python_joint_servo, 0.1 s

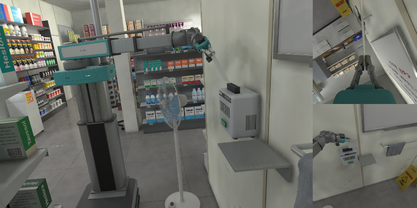R joints -65 138 178 -64 -57 -76, 561 759 1385, 91 18 -37, 0 89 45, 0. Torso joints 957. Camera 1432 538 1436, -96 -3 -27, 0 99 -11
arm.servo_j([-1.139, 0.138, 0.178, -1.114, -0.992, -1.327])
arm.gripper.move(0.000)
torso.move(0.957)

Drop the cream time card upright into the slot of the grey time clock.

arm.servo_j([-1.173, 0.140, 0.181, -1.111, -1.084, -1.455])
